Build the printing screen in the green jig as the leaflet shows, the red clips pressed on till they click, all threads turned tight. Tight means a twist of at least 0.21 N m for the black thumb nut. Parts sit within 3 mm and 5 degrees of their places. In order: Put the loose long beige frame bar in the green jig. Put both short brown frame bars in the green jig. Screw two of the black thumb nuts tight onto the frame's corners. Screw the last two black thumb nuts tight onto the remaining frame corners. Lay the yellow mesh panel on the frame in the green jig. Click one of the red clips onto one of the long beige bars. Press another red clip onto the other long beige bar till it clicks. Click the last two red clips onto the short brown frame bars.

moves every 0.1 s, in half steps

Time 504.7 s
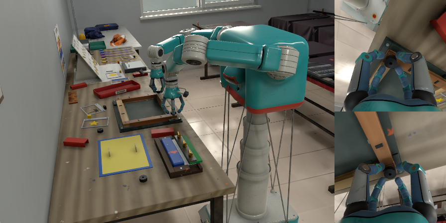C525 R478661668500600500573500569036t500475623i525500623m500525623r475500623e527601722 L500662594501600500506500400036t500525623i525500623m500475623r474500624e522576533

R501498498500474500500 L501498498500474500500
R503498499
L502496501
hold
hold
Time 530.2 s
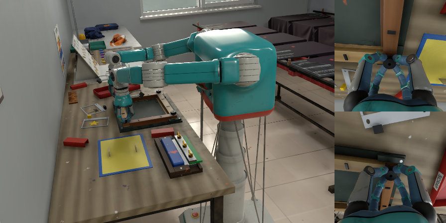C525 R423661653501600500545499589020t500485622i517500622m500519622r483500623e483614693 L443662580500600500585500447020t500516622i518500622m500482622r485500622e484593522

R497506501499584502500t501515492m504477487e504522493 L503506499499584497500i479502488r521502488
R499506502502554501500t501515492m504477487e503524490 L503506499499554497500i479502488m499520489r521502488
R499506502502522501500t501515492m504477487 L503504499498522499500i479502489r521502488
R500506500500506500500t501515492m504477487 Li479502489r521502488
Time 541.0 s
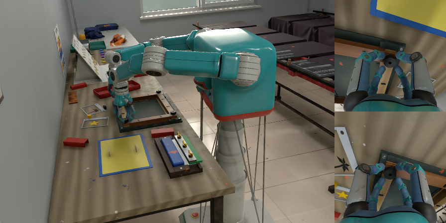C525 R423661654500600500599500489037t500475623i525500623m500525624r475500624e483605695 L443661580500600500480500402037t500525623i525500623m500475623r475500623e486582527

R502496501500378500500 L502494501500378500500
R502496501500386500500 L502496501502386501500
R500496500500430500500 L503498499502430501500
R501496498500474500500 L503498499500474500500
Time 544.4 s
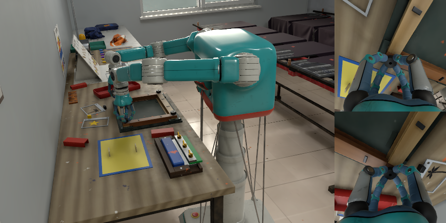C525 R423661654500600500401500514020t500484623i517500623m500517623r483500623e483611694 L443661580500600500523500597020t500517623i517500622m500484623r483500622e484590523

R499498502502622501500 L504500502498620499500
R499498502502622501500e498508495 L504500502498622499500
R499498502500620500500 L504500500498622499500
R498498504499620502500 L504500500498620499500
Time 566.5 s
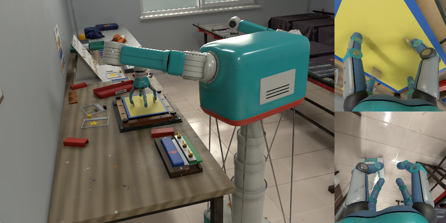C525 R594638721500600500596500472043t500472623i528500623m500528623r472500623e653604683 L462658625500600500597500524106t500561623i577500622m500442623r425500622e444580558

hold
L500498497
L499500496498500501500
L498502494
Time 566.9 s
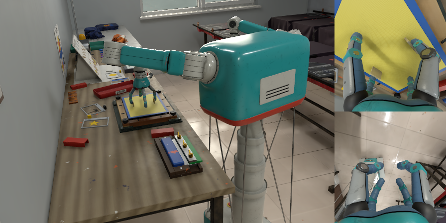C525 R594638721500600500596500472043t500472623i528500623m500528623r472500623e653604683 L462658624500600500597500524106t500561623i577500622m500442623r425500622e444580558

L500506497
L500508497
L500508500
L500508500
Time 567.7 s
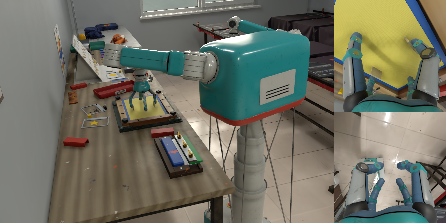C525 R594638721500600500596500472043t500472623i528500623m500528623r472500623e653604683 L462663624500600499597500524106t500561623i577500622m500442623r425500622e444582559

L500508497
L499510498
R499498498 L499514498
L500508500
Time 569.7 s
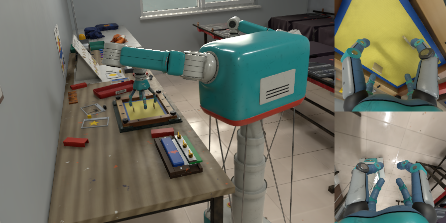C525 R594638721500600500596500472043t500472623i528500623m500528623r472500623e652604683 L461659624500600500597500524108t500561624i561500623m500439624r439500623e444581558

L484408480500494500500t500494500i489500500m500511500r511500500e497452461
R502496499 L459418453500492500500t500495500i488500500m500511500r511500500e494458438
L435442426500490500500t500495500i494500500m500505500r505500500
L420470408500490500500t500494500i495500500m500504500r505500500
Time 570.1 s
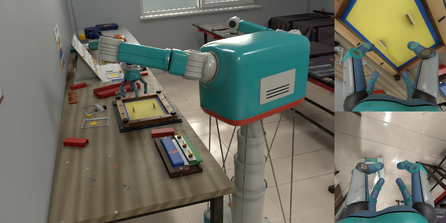C525 R594638721500600500596500472043t500472623i528500623m500528623r472500623e652604683 L450644612500600500595500530091t500554623i550500623m500449623r449500623e443573545

L416488403500490500500t500493500m500503500r504500500
L416496403500490500500t500500501i492500500m500508500r508500500
R502498499 L414498403498490501500t500501500i499500500m500502500r502500500
L415498404498490501500t500501500i498500500m500501500r502500500
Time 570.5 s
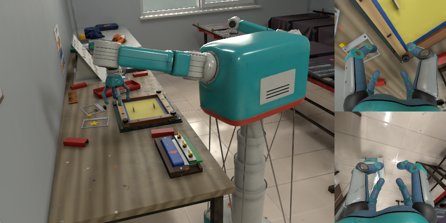C525 R594638721500600500596500472043t500472623i528500623m500528623r472500623e652604683 L434643594500600500593500537084t500552624i545500623m500454623r454500623e443572524

L416498403498490501500t500491499i491500499m500510499r510500499
L415498401500490500500t500497499i502500500m500499500r498500500
L416498403500490500500t500498499
L414496403498490501500t500501500r494500500
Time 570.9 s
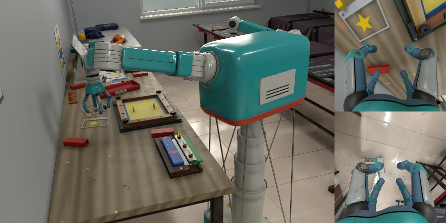C525 R594638721500600500596500472043t500472623i528500623m500528623r472500623e653604683 L413644571500600500590499544080t500547623i546500623m500454623r454500623e447571511

L414498403498490501500
L416504403500490500500
L422514406500492500500
L437534425498492501500
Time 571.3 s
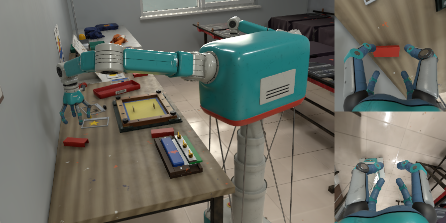C525 R594638721500600500596500472043t500472623i528500623m500528623r472500623e653604683 L395646552500600501586499551081t500547623i548500623m500453623r452500623e449572506

L457550450498494501500
L476550473e489512519
L491540489
L499518498
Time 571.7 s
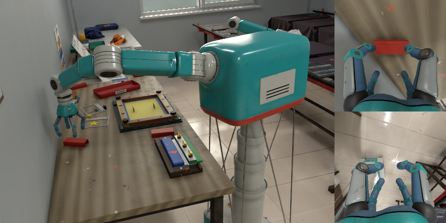C525 R594638721500600500596500472043t500472623i528500623m500528623r472500623e653604683 L391656547500600500585500552081t500547623i548500623m500453623r452500623e447575509

L502506499
hold
hold
hold
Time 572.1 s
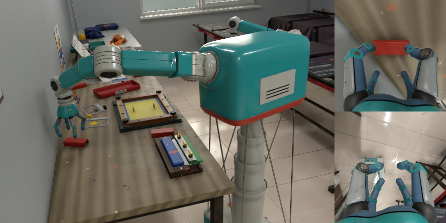C525 R594638721500600500596500472043t500472623i528500623m500528623r472500623e653604683 L391657547500600500585500552081t500547623i548500623m500453623r452500623e446575509

L502496499
hold
L502494499
hold
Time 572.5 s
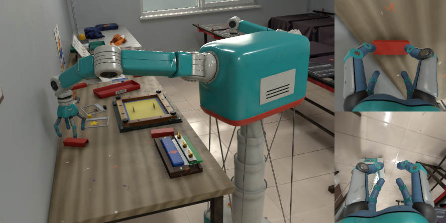C525 R594638721500600500596500472043t500472623i528500623m500528623r472500623e653604683 L391656547500600500585500552081t500547623i548500623m500453623r452500623e447575509

hold
hold
L506518511t500495500i495500500m500505500r505500500
L509540521500502500500
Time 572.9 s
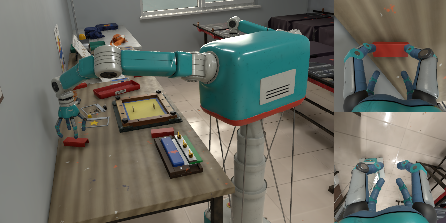C525 R594638721500600500596500472043t500472623i528500623m500528623r472500623e653604683 L392659548500600500585500552077t500545623i546500623m500455623r454500623e446575510

L507550518t500495500i495500500r505500500
L502546506t500495500i495500500m500505500r505500500
L500532497t500495500i495500500m500505500r505500500
L500518497t500495500i495500500m500505500r505500500
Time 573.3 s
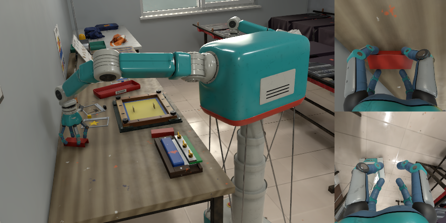C525 R594638721500600500596500472043t500472623i528500623m500528623r472500623e653604683 L392668550500600500586500552065t500539623i540500623m500460623r460500623e444579513

L502506499t500495500i495500500m500505500r505500500
Lt500495500i495500500m500505500r505500500
L502498499t500495500i495500500m500505500r505500500
Lt500499500i495500500m500506500r505500500
Lt500498500i498500500m500502500r502500500
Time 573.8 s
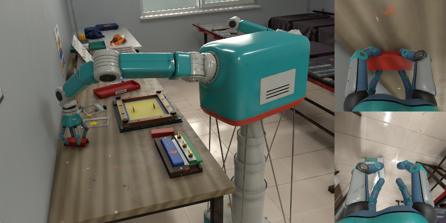C525 R594638721500600500596500472043t500472623i528500623m500528623r472500623e653604683 L392669550500600500586500552056t500535624i535500623m500465624r464500623e444580513

Lt500492498i490500498m500511497r510500498
Lt500485495i481500494m500519493r519500494
Lt500482494i476500491m500525491r525500491
Lm500523492r523500492
Li478500492
L502486499
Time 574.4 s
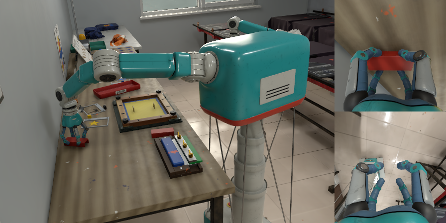C525 R594638721500600500596500472043t500472623i528500623m500528623r472500623e653604683 L392669550500600500586500552052t500532623i533500623m500467623r467500623e444580513

L502464499
L503436500500504500500
L505410503500512500500
L522402518500520500500
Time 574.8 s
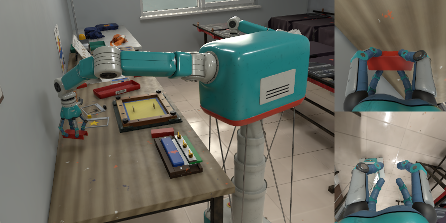C525 R594638721500600500596500472043t500472623i528500623m500528623r472500623e653604683 L392660550500600500587500550052t500532623i533500623m500467623r467500623e446575510

L550410542502524499500
L574438563502526499500
L589468575500528500500
L595488580500528500500
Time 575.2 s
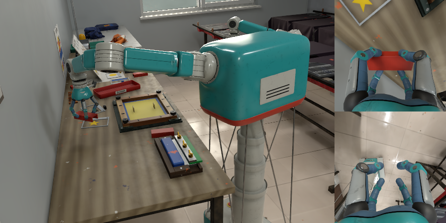C525 R594638721500600500596500472043t500472623i528500623m500528623r472500623e652604683 L404644560500600500595500533052t500532623i533500623m500467623r467500623e449571506

L598496583502528499500
L599498584502528499500
L599498582500526500500e486498543
L598498580499526498500e484496554
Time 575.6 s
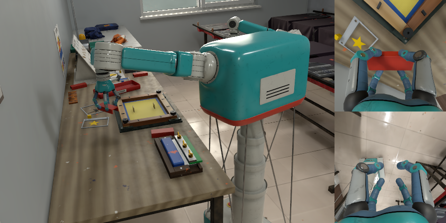C525 R594638721500600500596500472043t500472623i528500623m500528623r472500623e653604683 L428643580500600500600500510052t500532623i533500623m500467623r467500623e447570512

L598498583500528497500e483498565
L597498581502528499500
L599496582502528499500
L599498582500526500500
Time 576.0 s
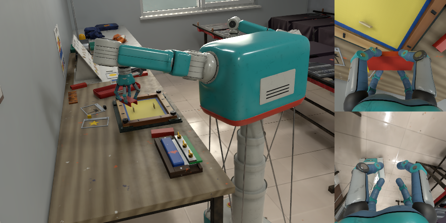C525 R594638721500600500596500472043t500472623i528500623m500528623r472500623e653604683 L450643597500600500599500489052t500532623i533500623m500467623r467500623e443571527

L599498582500526500500
L598498580502528499500e505504604
L598496580502528499500e512500604
L598502580502528499500e521508612
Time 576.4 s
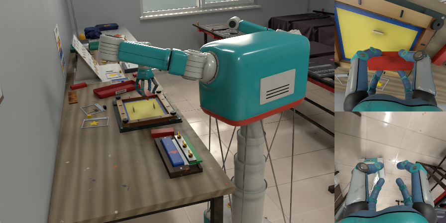C525 R594638721500600500596500472043t500472623i528500623m500528623r472500623e653604683 L471643615500600500595500469052t500532623i533500623m500467623r467500623e444572550

L595510580500528500500e528514611
L581530568500524500500e531522599
L559552547502520499500
L536558525502514499500
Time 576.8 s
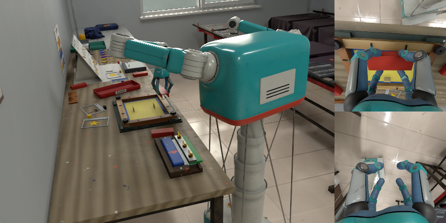C525 R594638721500600500596500472043t500472623i528500623m500528623r472500623e653604683 L488650629500600499588499452052t500532623i533500623m500467623r467500623e450576570

R500496497 L515548509
L504530502i478501492r522501492
L500512497i478501492r522501492
Li478501492r522501492
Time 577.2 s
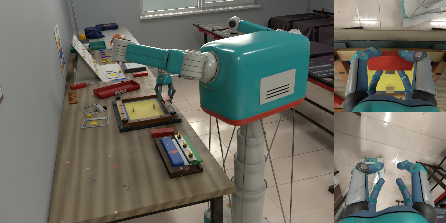C525 R594638721500600500596500472043t500472623i528500623m500528623r472500623e653604683 L490658631501600500586499450052t500532623i533500623m500467623r467500623e451581574

Li478501492r522501492
Li478501492r522501492
L500498497500502500500t500475489i467501484m500533484r534501484
L499500496t500467483i457501474m500543474r543501474
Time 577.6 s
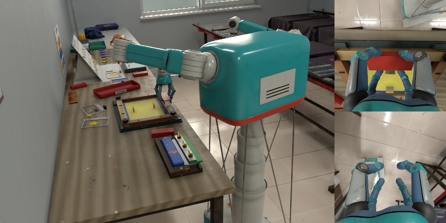C525 R594638721500600500596500472043t500472623i528500623m500528623r472500623e653604683 L490658631501600500586499449051t500532623i533500622m500467623r467500623e451581573

L499502496t500467482i457501473m500543473r544501473
L499506496i457501473r543501472
L500508497i457501472m500543473r543501472
L502510499i457501472r543501472
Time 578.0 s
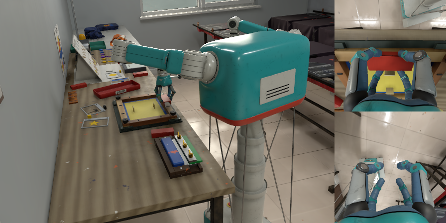C525 R594638721500600500596500472043t500472623i528500623m500528623r472500623e653604683 L490659630501600500586499449050t500531622i532500622m500468622r467500622e451582573

L500510500i457501473r543501473
L500508500i457501473r543501473
L502508499i457501473r543501473
L502508499i457501473r543501473
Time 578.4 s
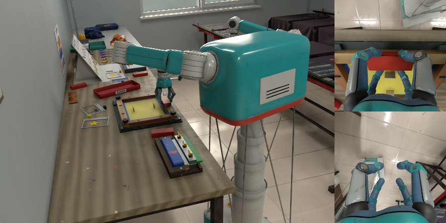C525 R594638721500600500596500472043t500472623i528500623m500528623r472500623e653604683 L490662630501600500586499449050t500531622i532500622m500468622r467500622e451584574

L502508499i457501473r543501473
L500508497i457501473r543501473
L500508497i457501473r543501473
L502508499i457501473r543501473
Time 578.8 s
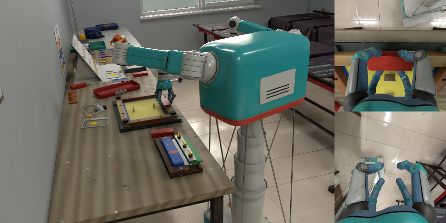C525 R594638721500600500596500472043t500472623i528500623m500528623r472500623e653604683 L490664630501600500586499449050t500531622i532500622m500468622r467500622e451585574

L502510499i457501473r543501473
L500510497i457501473r543501473
L500514497i457501473r543501473
L500518497500500500500i457501473r543501473
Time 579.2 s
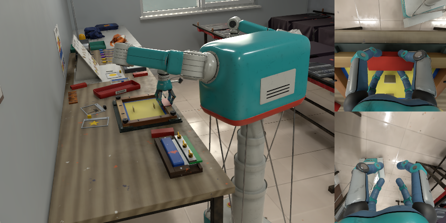C525 R594638721500600500596500472043t500472623i528500623m500528623r472500623e653604683 L490665630500600500586500449050t500531622i532500622m500468622r467500622e451586574

L500522497
L500526497
L500530497
L500536497
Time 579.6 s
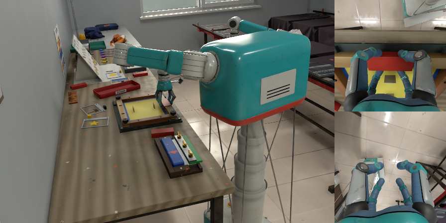C525 R594638720500600500596500472043t500472623i528500623m500528623r472500623e653604683 L490665631499600501586501449050t500531622i532500622m500468622r467500622e451586574

L500540497
L500500500499500498500
hold
L500500500
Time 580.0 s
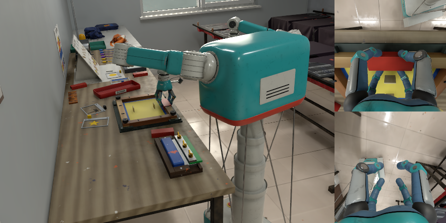C525 R594639721500600500596500472043t500472623i528500623m500528623r472500623e653604683 L490665631500600500586500449050t500531622i532500622m500468622r467500622e451586574

hold
hold
hold
L502502496499500498500t500483493i475500490m500525490r525500490
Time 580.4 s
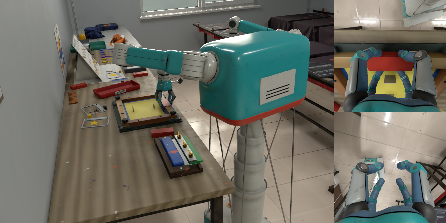C525 R594638721500600500596500472043t500472623i528500623m500528623r472500623e653604683 L490665631500600500586500449050t500531622i532500622m500468622r467500622e451586574

Lt500499500i499500500m500501500r501500500
L502500496t500501500i501500500m500499500r499500500
L502494496t500502500i502500500m500498500r498500500
L502480496t500503500i503500500m500497500r497500500
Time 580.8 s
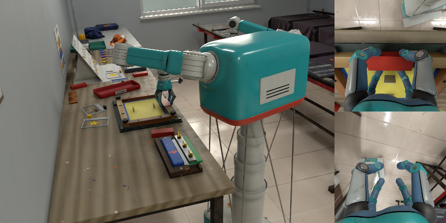C525 R594638721500600500596500472043t500472623i528500623m500528623r472500623e653604683 L490665631500600500586500449055t500534622i535500622m500465622r465500622e451586574

L500460497t500507500i507500500m500493500r493500500
L500432500t500508501i507500501m500492501r493500501
L502416499t500506501m500495501r495500501
L500412500i502500500
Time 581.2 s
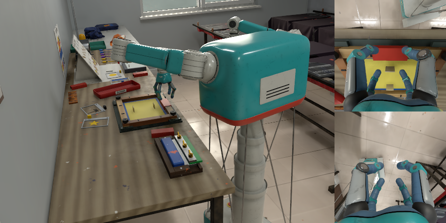C525 R594638721500600500596500472043t500472623i528500623m500528623r472500623e653604683 L490655630500600500586499449069t500541623i541500623m500459623r459500623e450579572

L502420499
L502438499
L502458499
L500478500
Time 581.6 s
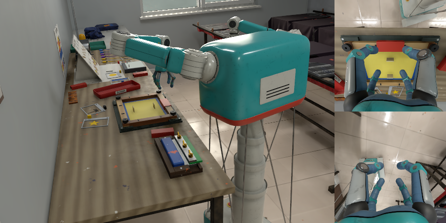C525 R594638721500600500596500472043t500472623i528500623m500528623r472500623e653604683 L490640630500600500586500449071t500543623i542500623m500458623r458500623e451573570

hold
hold
hold
L500498497
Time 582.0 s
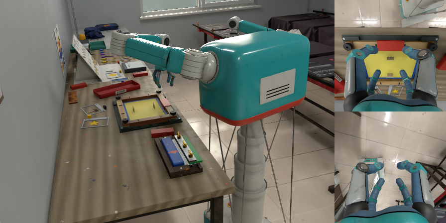C525 R594638721500600500596500472043t500472623i528500623m500528623r472500623e653604683 L490639631500600499586499449071t500543623i542500623m500458623r458500623e451573570

hold
B504500498
B511500493
B520500489
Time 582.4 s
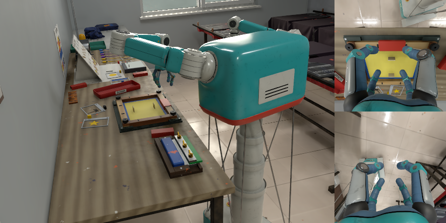C525 R595638722500600500596500470043t500472623i528500623m500528623r472500623e653604683 L489639633500600500585500447071t500543623i542500623m500458623r458500623e449573574

B528499487
B535499488
B542498486
B549497482
